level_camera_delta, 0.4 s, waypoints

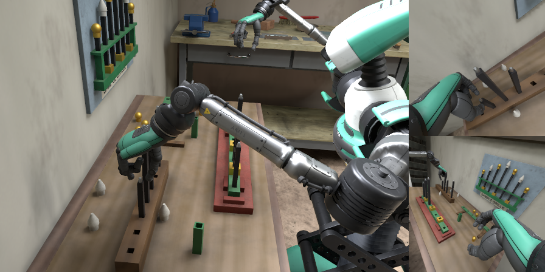R 174 336 1320, -5 91 -42, -87 -24 -42, 43, tips 15 18 124, 24 75 126, 6 76 125, -10 41 66, -21 39 60. L -115 440 621, 0 100 5, 100 0 -7, 12, tips 15 -28 124, 15 -66 126, 7 -43 74, -10 -40 66, -22 -39 60. Base. Camera 615, 2 48 88, 100 -5 0

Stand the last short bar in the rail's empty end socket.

R500500500500500500501t500500500i500500500m500501500r500500500l500500500 L501538500500499500501t500500500i500500500m500500500r500500500l500500500 B500500500
